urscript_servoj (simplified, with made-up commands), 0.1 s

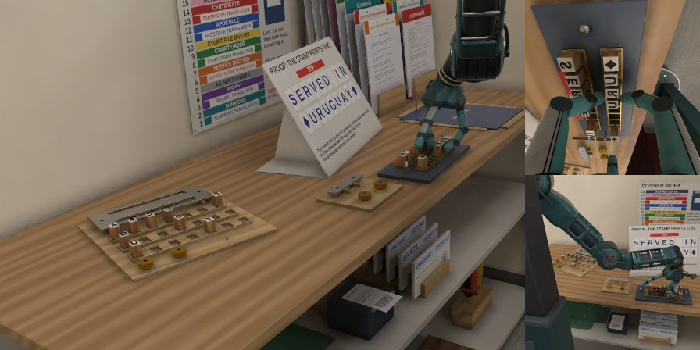R joints 69 32 59 31 -67 139, 324 -432 43, 5 18 -98, -86 50 5, 89, tips 0 -23 151, 19 11 150, -99 57 134. Torso joints 724. Base. Camera -237 947 519, 59 -74 -34, -80 -60 -8
servoj([1.1959, 0.5518, 1.0267, 0.5484, -1.1774, 2.4326])
rq_move(101)
set_thumb([0.000, -0.023, 0.151])
set_index([0.019, 0.011, 0.150])
set_middle([-0.099, 0.057, 0.134])
set_torso([0.724])
set_base([0.000, 0.000, 0.0000])

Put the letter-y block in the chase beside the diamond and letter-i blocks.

servoj([1.1957, 0.5533, 1.0241, 0.5474, -1.1780, 2.4332])
rq_move(98)
set_thumb([0.000, -0.024, 0.152])
set_index([0.020, 0.012, 0.152])
